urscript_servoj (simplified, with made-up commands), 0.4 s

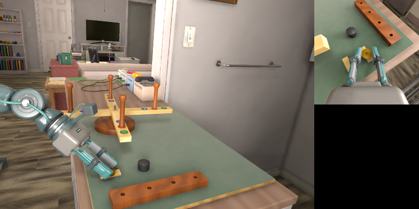R joints 15 81 36 39 -25 -32 -149, 716 -227 37, 68 -41 -61, -51 -86 0, 28. Torso joints 616. Camera 623 -685 353, 40 86 -31, 91 -40 7
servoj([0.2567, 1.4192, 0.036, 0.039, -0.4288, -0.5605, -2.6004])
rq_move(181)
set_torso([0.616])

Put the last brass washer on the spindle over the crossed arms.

servoj([0.1908, 1.5243, 0.022, 0.025, -0.4518, -0.6885, -2.5628])
rq_move(255)
